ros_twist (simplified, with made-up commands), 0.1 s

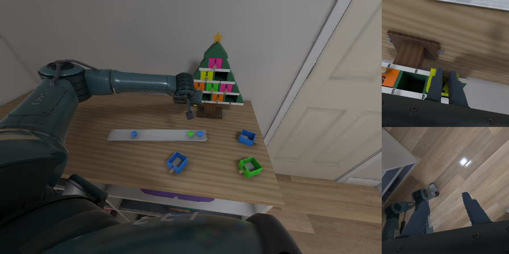R 248 -420 118, -1 0 -100, -26 -97 1, 60. L 597 280 121, 61 21 -77, -32 95 0, 12. Base. Head 26 43. Camera 104 36 487, 66 32 -68, 44 -90 0

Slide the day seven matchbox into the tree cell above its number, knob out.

right_twist: {linear: {x: 0.000, y: 0.000, z: 0.000}, angular: {x: 0.00, y: 0.00, z: 0.00}}
right_gripper: {position: 0.060}
left_twist: {linear: {x: 0.021, y: 0.004, z: -0.001}, angular: {x: 0.00, y: 0.00, z: 0.00}}
left_gripper: {position: 0.008}
cmd_vel: {linear: {x: 0.000, y: 0.000}, angular: {z: 0.00}}
head: {pan: 0.00, tilt: 0.00}
